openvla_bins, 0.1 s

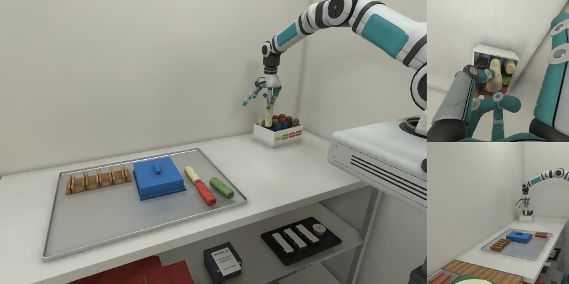R 262 -177 1231, 2 90 43, 16 -42 89, 94, tips 0 -23 146, 111 -36 130, 69 95 129, -14 21 148, 20 6 93. Base. Camera 1375, 0 -92 -39

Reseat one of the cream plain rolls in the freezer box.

128 138 132 128 128 128 128 128 128 128 128 128 128 128 128 128 128 128 128 128 128 128 128 128 128
